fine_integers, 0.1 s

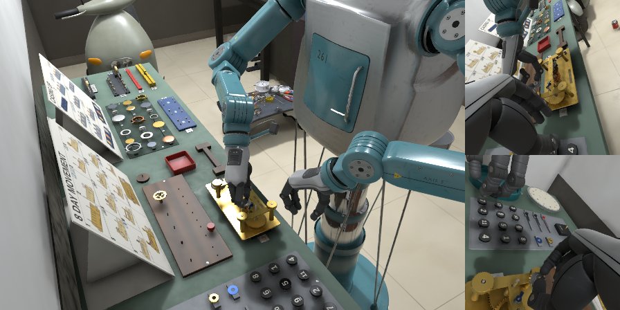R 395 56 98, -8 15 -99, 69 72 5, 1, tips 18 35 106, 18 59 108, 6 44 66. L 320 192 150, 0 0 -100, -46 89 0, 26, tips 15 -27 124, 24 -68 126, 6 -68 125. Base. Camera 692 640 717, -34 -73 -59, -89 45 -4
39494,5623,9753,-11117,-27904,-1581,140,1760,3508,10626,1825,5874,10770,648,4421,6589,32039,19242,15014,7474,-30480,-6,2619,1471,-2655,12394,2365,-6766,12555,643,-6782,12483,0,0,0

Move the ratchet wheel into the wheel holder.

44148,3463,9653,-11122,-27899,-1582,0,1784,3750,10489,1914,5630,10693,648,4425,6607,32063,19234,15002,7473,-30477,-10,2656,1483,-2630,12397,2362,-6772,12554,641,-6787,12479,5,0,0
